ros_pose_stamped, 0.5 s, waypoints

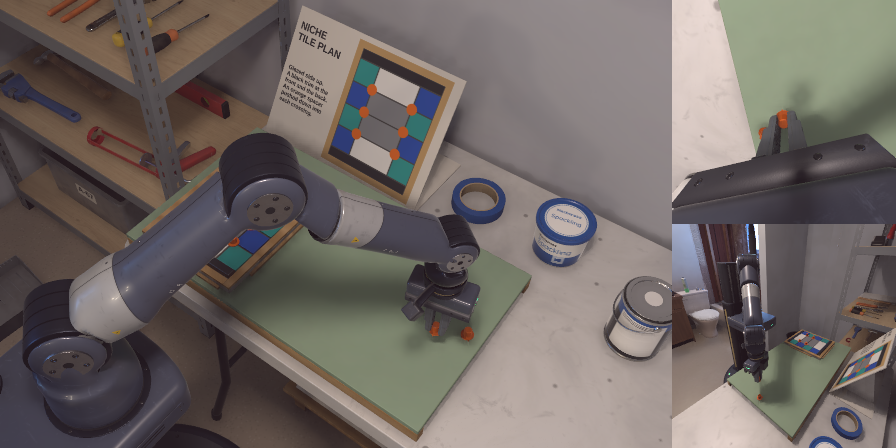R 498 -354 839, 0 0 -100, -20 98 0, 13. Base. Camera -158 -632 1917, 52 39 -76, 60 -80 0
pose: {position: {x: 0.4984, y: -0.3544, z: 0.8392}, orientation: {x: -0.103, y: 0.995, z: -0.001, w: 0.001}}
gripper: {position: 0.0128}
base: {forward: 0.0000, left: 0.0000, turn_left: 0.000}

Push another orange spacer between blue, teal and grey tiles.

pose: {position: {x: 0.5231, y: -0.1640, z: 0.8600}, orientation: {x: -0.080, y: 0.997, z: 0.000, w: 0.000}}
gripper: {position: 0.0077}
base: {forward: -0.0001, left: -0.0002, turn_left: 0.000}
